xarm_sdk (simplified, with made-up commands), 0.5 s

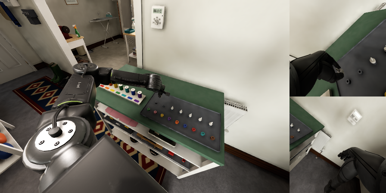R 375 -428 282, 0 0 -100, 100 0 0, 81, tips 13 -10 103, 18 89 104, 3 90 105, -11 90 102, -24 88 86. L 537 244 101, 5 1 -100, -99 -14 -5, 3, tips 13 -29 104, 13 -52 105, 6 -37 54, -8 -34 49, -18 -33 44. Base. Head 38 46. Camera 116 48 558, 55 43 -72, 61 -79 0
right.set_servo_cartesian([375.5, -428.2, 282.4, -179.9, -0.2, 90.0])
right.set_gripper_position(850)
right.move_thumb(12.5, -10.4, 103.3)
right.move_index(17.8, 89.0, 104.3)
right.move_middle(3.3, 89.6, 105.3)
right.move_ring(-10.5, 89.9, 102.2)
right.move_little(-23.7, 87.8, 85.8)
left.set_servo_cartesian([537.3, 243.7, 101.0, -177.3, 0.1, -81.7])
left.set_gripper_position(34)
left.move_thumb(12.6, -28.7, 104.4)
left.move_index(13.5, -51.8, 105.2)
left.move_middle(5.6, -37.1, 53.9)
left.move_ring(-8.1, -33.6, 49.2)
left.move_little(-17.8, -33.3, 44.4)
base.move(0.0, 0.0, 0.0)
head.move(37.8, 45.8)

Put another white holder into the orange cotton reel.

right.set_servo_cartesian([375.4, -427.0, 282.9, -179.9, -0.1, 90.0])
left.set_servo_cartesian([515.0, 377.3, 104.9, -177.3, -0.1, -74.1])
left.set_gripper_position(0)
left.move_thumb(13.5, -41.2, 99.8)
left.move_index(14.9, -40.4, 100.8)
left.move_middle(5.6, -37.6, 52.7)
left.move_ring(-8.1, -34.6, 47.9)
left.move_little(-17.9, -34.7, 43.2)
base.move(0.0, 0.1, 0.0)
head.move(37.7, 45.8)
